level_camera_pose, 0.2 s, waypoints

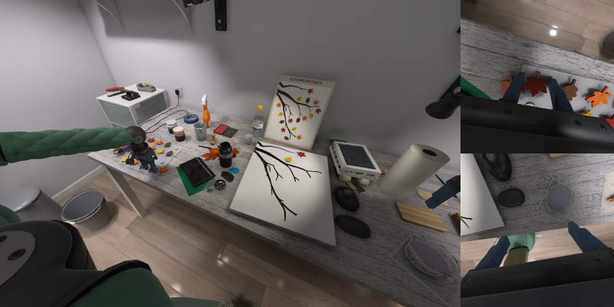R 561 357 201, 0 100 0, 93 0 -36, 110. L -414 608 578, 0 100 0, -92 0 39, 47. Base. Head 21 41. Camera 1398, 0 66 76, 100 0 0
R640589300500600500593500464110 L396652394500600500408500539047 B500500500 E500500

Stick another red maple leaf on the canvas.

R641589300500600500593500464110 L397652394500600500408500538000 B500501500 E497498
